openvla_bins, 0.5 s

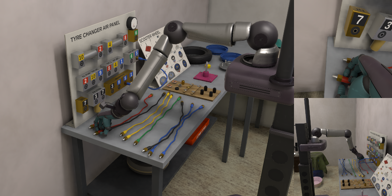R -215 162 1498, -31 93 21, -58 -36 73, 11, tips 17 28 106, 17 65 108, 7 43 74, -10 40 66, -21 39 59. Base. Camera 1616, 1 -89 -45

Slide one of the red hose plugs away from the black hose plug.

124 97 149 121 119 134 29 128 128 128 128 128 128 128 128 128 128 128 128 128 128 128 128 128 128
